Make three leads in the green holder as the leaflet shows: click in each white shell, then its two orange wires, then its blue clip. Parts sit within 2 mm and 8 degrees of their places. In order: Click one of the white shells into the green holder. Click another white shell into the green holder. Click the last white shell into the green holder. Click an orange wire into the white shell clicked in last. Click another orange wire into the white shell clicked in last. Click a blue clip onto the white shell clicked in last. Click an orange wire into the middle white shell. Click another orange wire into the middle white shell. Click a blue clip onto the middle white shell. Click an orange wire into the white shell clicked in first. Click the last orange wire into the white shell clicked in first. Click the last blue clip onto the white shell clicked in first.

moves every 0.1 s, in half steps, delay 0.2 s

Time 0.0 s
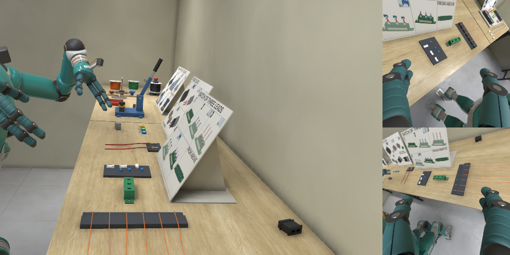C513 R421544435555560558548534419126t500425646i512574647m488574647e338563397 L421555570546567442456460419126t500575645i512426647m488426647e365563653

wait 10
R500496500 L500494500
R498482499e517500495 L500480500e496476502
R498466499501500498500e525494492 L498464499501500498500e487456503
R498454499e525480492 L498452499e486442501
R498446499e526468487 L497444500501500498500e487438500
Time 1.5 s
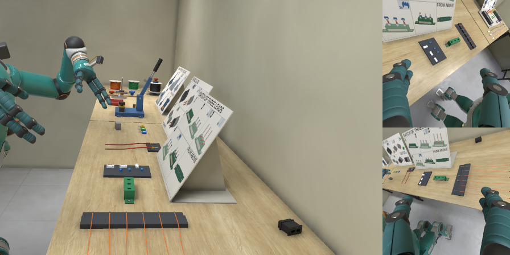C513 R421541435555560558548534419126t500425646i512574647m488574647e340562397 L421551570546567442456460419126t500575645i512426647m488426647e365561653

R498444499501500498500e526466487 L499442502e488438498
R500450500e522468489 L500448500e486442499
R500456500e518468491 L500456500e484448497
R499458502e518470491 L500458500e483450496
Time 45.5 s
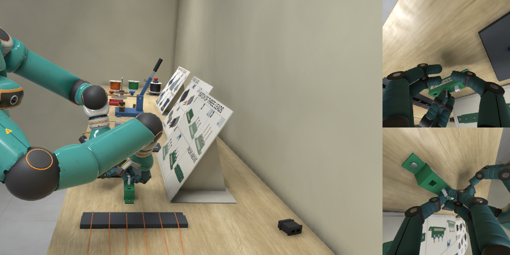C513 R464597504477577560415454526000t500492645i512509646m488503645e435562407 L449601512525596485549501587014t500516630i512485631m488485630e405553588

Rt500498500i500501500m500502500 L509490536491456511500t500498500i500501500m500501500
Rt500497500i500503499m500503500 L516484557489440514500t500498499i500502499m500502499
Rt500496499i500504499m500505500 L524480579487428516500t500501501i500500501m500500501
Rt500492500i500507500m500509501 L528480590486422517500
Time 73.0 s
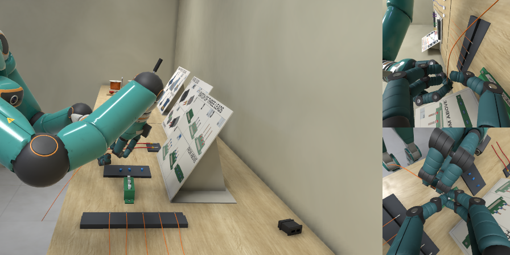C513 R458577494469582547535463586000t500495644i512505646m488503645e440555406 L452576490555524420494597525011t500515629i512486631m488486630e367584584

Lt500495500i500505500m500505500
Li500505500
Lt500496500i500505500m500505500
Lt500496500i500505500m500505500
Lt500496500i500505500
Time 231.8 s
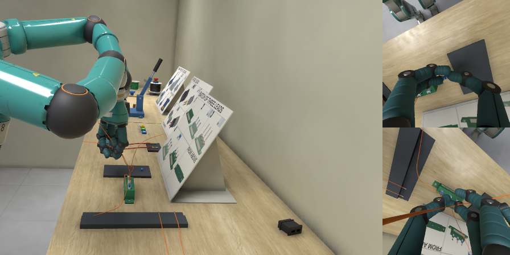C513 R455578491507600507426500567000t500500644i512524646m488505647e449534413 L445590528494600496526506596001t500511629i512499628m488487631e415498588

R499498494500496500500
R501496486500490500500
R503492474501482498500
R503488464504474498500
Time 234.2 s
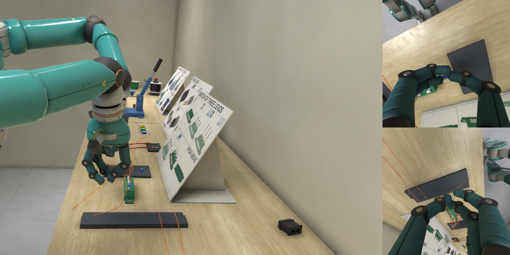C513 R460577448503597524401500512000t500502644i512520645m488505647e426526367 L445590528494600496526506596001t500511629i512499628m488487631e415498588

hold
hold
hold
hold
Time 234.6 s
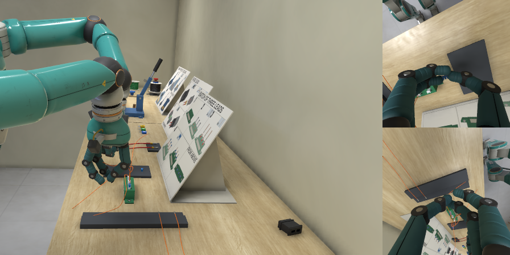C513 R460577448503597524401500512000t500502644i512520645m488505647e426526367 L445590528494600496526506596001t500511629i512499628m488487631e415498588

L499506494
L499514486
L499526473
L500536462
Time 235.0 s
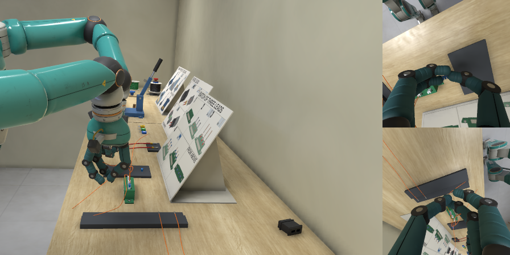C513 R460577448503597524401500512000t500502644i512520645m488505647e426526367 L445590528494600496526506596001t500511629i512499628m488487631e416498588

L501542454e528524459
L501542454e527524457
L502538456e523526459
L504534457e520526462
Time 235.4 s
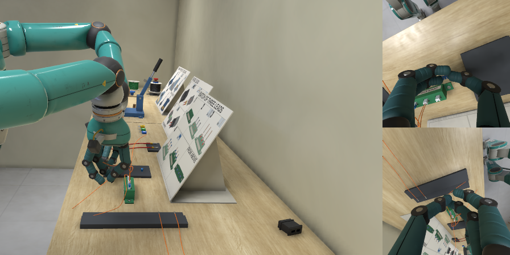C513 R460578448503597524401500512000t500502644i512520645m488505647e426527367 L445598519493600496526506596001t500511629i512499628m488487631e421503581

L509524461e516520464
L509518464
L512506466
L510504469
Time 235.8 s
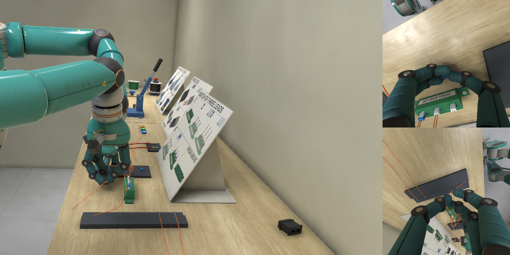C513 R460577448503597524401500512000t500502644i512520645m488505647e426527367 L447605510493600496526506596001t500511629i512499628m488487631e426508572

L511500468
L511500468
L510500469
L509500474
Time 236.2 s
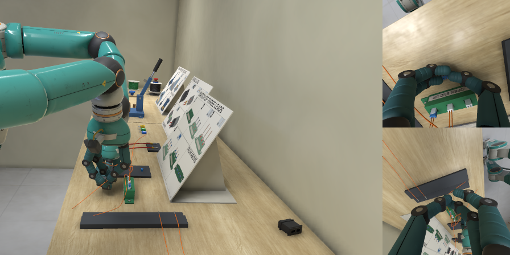C513 R460577448503597524401500512000t500502644i512520645m488505647e426526367 L449606504493600496526506596001t500511629i512499628m488487631e428511566

L508500481
L504500488
hold
L501500498
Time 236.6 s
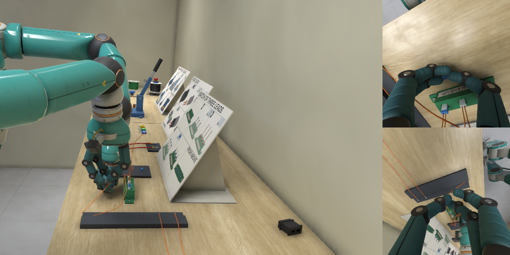C513 R460577448503597524401500512000t500502644i512520645m488505647e426526367 L451606498493600496526506596001t500511629i512499628m488487631e429512561

hold
hold
L502498501
L504496501
L510494500
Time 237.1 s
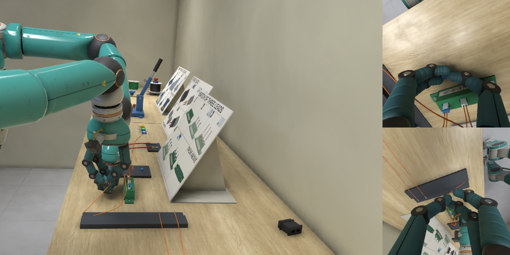C513 R460577448503597524401500512000t500502644i512520645m488505647e426526367 L451606498493600496526506596001t500511629i512499628m488487631e429512560

L514492501
L516488503
L515484504
L513482506e500484500
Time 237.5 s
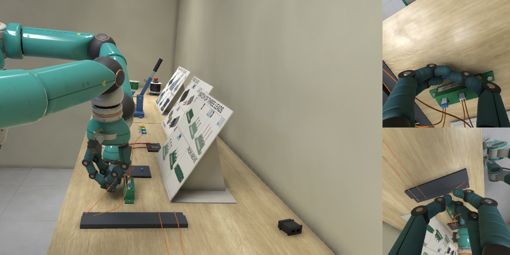C513 R460577448503597524401500512000t500502644i512520645m488505647e426526367 L453604498494600496526506596001t500511629i512499628m488487631e429512560

L512484507
L512484507
L512486507
L511490509
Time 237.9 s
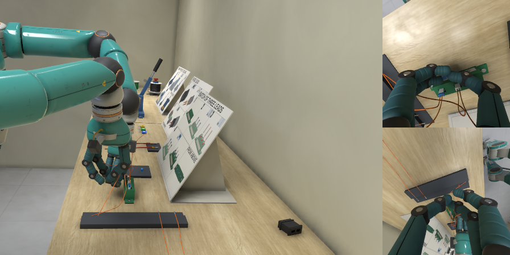C513 R460578448503597524401500512000t500502644i512520645m488505647e426526367 L456601499493600496526506596001t500511629i512499628m488487631e429510561

L510494510
L510494513
L508496512
L505498509
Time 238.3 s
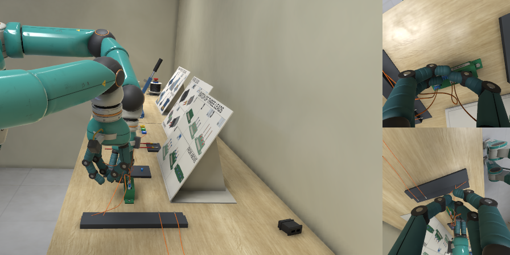C513 R460577448503597524401500512000t500502644i512520645m488505647e426526367 L459598501494600496526506596001t500511629i512499628m488487631e429509562

L503500505
L503500503
hold
hold
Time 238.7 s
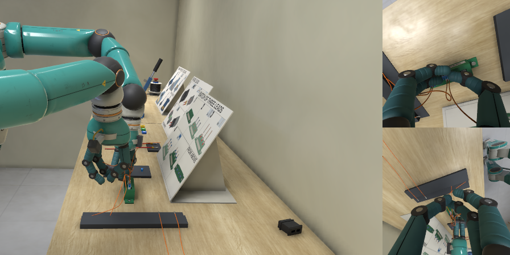C513 R460577448503597524401500512000t500502644i512520645m488505647e426526367 L460598503494600496526506596001t500511629i512499628m488487631e429509563

hold
hold
hold
hold
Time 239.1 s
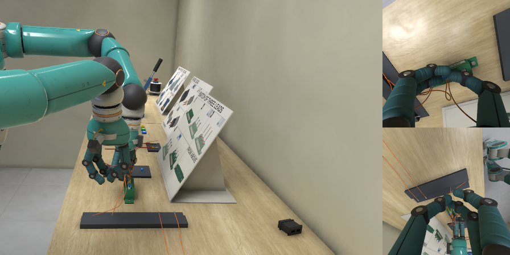C513 R460577448503597524401500512000t500502644i512520645m488505647e426526367 L460598503494600496526506596001t500511629i512499628m488487631e429509563

hold
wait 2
L503500503
L506500505
L507500503500502500500
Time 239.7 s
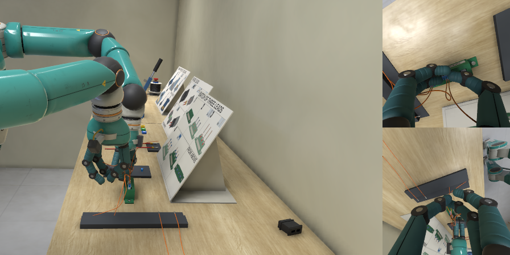C513 R460577448503597524401500512000t500502644i512520645m488505647e426526367 L460598503494600496526506596001t500511629i512499628m488487631e429509563

L507500503
hold
L504500501
hold
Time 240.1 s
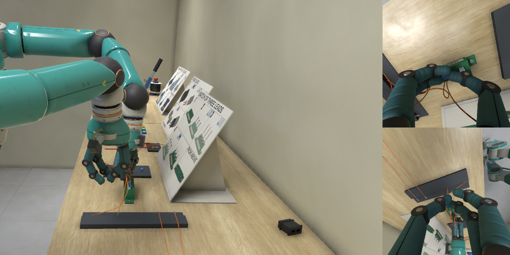C513 R460577448503597524401500512000t500502644i512520645m488505647e426526367 L461598504494600496527506596001t500511629i512499628m488487631e429509563

hold
hold
L501500498
hold
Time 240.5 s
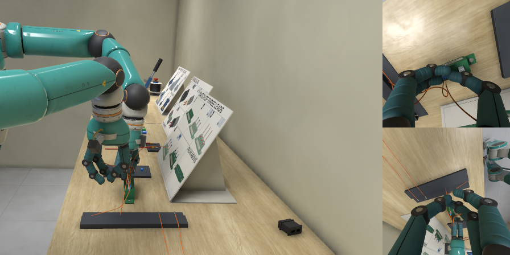C513 R460577448503597524401500512000t500502644i512520645m488505647e426526367 L462598504494600496527506596001t500511629i512499628m488487631e429509563

L501498498
L503498497
hold
hold
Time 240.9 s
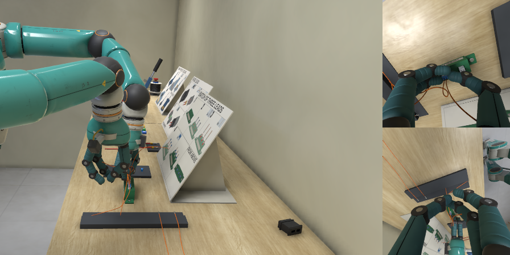C513 R460577448503597524401500512000t500502644i512520645m488505647e426526367 L462598504494600496527506596001t500511629i512499628m488487631e429509563

hold
L502500501
hold
L502502501
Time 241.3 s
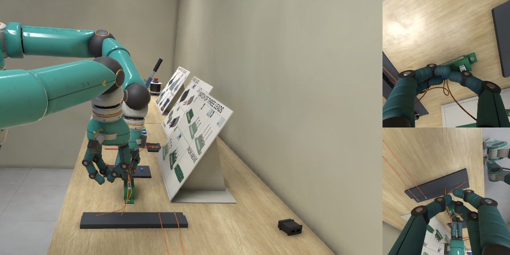C513 R460577448503597524401500512000t500502644i512520645m488505647e426526367 L462598503494600496527506596001t500511629i512499628m488487631e429509563

hold
hold
hold
hold
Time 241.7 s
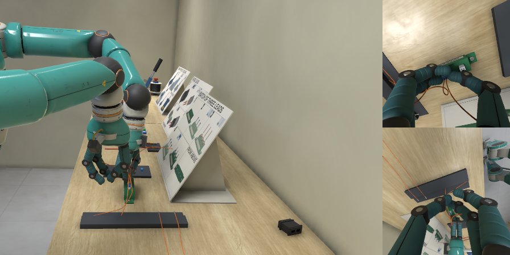C513 R460577448503597524401500512000t500502644i512520645m488505647e426526367 L463598504494600496527506596001t500511629i512499628m488487631e429510563

R501500498
R502500494500502500500t500503498i500499500m500493497 L500502500
R506500487499506502500t500494500i500497501m500500498 L500504500
R510500475495510503500t500486501i500494501m500506499 L500506500
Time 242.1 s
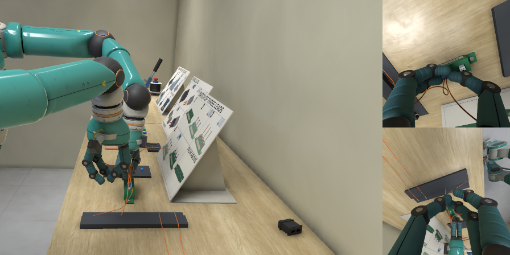C513 R460577448503597524401500512000t500502644i512520645m488505647e426526367 L463598504494600496527506596001t500511629i512499628m488487631e429510563

R518500468493514505500t500485501i500494501m500508499 L502508501
R530502478492518507500t500488502m500508501 L502508501
R546504494491518505500 L500506500
R561506516491518505500 Lt500493496i500501500m500510496
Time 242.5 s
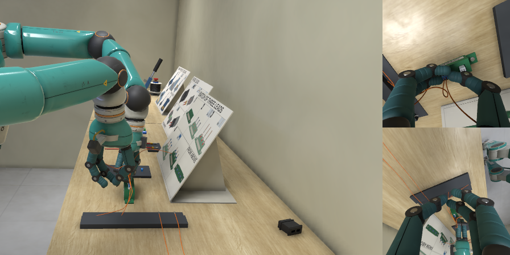C513 R463577443502598521402498519004t500491645i512516646m488509646e425525365 L463599504494600496527506596001t500511629i512499628m488487631e429510562

R568510534491520505500
R561518549492520504500
R550526559490520502500
R540532566490520502500
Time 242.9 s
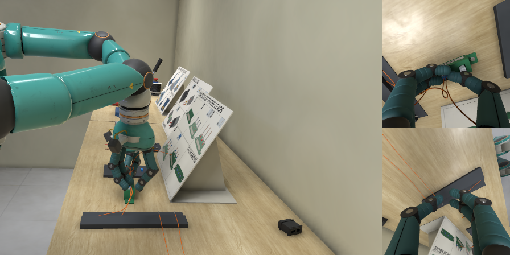C513 R475579446500599514406496533011t500486646i512514646m488513647e434528375 L463599504494600496527506596000t500511629i512499628m488488631e429511562

R534536569490518502500
R529540570490518502500
R525542564492520501500
R515544551492518501500
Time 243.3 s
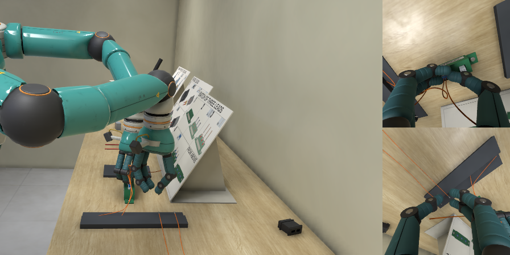C513 R483585457500600508411496545011t500486646i512514646m488513647e444533393 L463599504494600496527506596000t500511629i512499628m488488631e429511562

R505544538492516501500
R501534524494512501500
R500520513497508500500
R499510504
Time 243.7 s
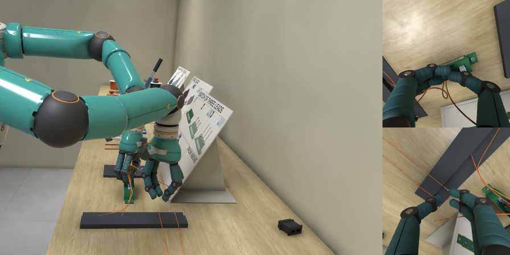C513 R487594470499600500417499556011t500486646i512514646m488513647e448537408 L463599504494600496527506596000t500511629i512499628m488488631e429511562

hold
hold
hold
R501512498501500498500
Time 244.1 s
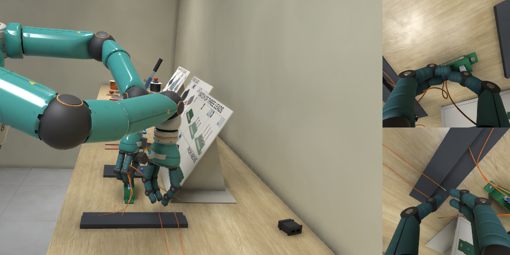C513 R487598472498600498420500560011t500486646i512514646m488513647e448539410 L463599504494600496527506596000t500511629i512499628m488488631e429511562

R501524498503500497500 Lt500495498i500497501m500507497
R501528498503500497500 Lt500501499i500491502m500502498
R501524498 Lt500504500i500487502m500498499
R502520501 L499496502503504497500t500505500i500489502
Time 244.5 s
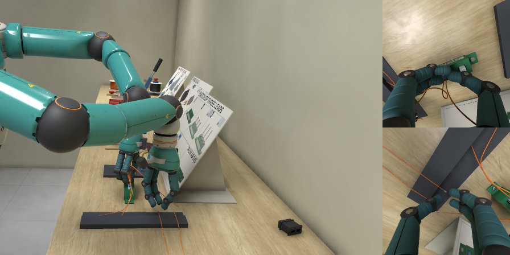C513 R487601472500600500420500560011t500486646i512514646m488513647e447540410 L463600504494600496527506596000t500511629i512498628m488488631e429511562

R500514500 L499490502503506493500t500504501m500498500
R500508500 L498486499505506491500m500499500
L500488497505506491500
L498492499
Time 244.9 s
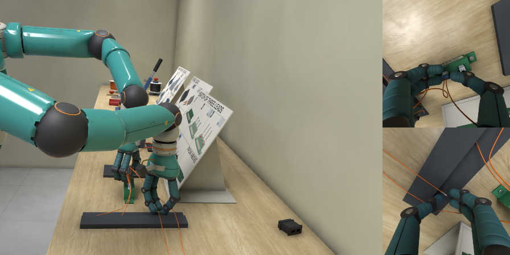C513 R487605472500600500420500560011t500486646i512514646m488513647e446542410 L463598504497600498530503595012t500515629i512487630m488486631e429509562

Lt500499500
hold
hold
Lt500496500i500503500m500504500
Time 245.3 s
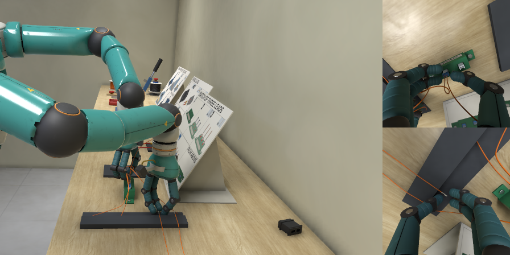C513 R488605472500600500420500560011t500486646i512514646m488513647e446542410 L463597504500600500532500595012t500515630i512486630m488486631e429507562

Lt500498499i500501499m500502499
Lt500498500i500502500m500503500
Lt500499499i500502499m500502499
Lt500499500i500502500m500502500
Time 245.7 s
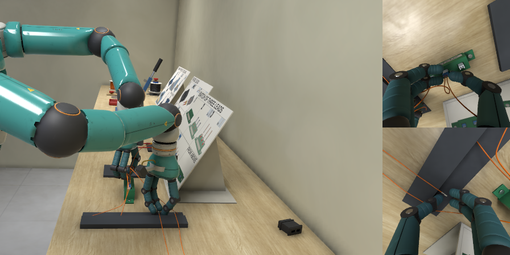C513 R488605472500600500420500560011t500486646i512514646m488513647e446542410 L463597504500600500532500595008t500513629i512488630m488488631e429507562

Lt500498499m500502499
Lt500500501i500501501m500501501
Lt500498499i500501500m500502499
Lt500500501i500500501m500500501
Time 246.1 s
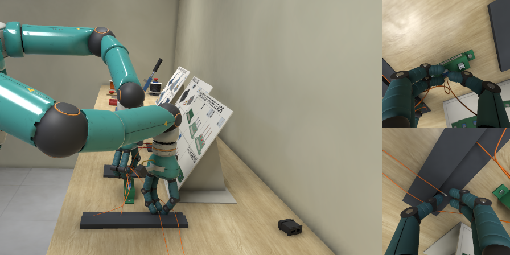C513 R488605472500600500420500560011t500486646i512514646m488513647e446542410 L463597504500600500532500595005t500511629i512489630m488490630e429507562

L500502500
Lm500499500
L500504500
L500504500
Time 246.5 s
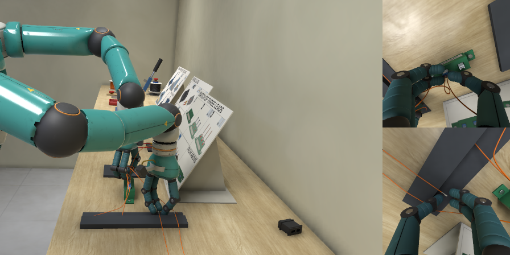C513 R488605472500600500420500560011t500486646i512514646m488513647e446542410 L463597504500600500532500595004t500511629i512489631m488490631e429507562

L500508500
L500510500
L500512500e502500491
L500516500m500500501e502502491
